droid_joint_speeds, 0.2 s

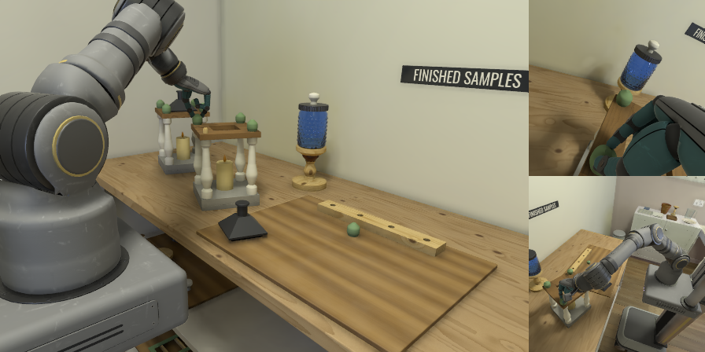R joints -25 52 50 64 100 -72 -63, 505 411 1043, 18 29 -94, 87 -50 1, 5, tips 15 26 104, 13 51 105, 6 37 58. Torso joints 578. Base. Camera -38 -480 1199, 63 72 -30, 76 -65 2

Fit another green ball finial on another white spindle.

[0.00, -0.05, 0.03, -0.06, 0.05, -0.06, -0.09, 1.00, 0.000, 0.000, 0.000, 0.000, 0.000, 0.000, 0.000, 0.000, 0.000, -0.001, 0.000, 0.000, 0.00]
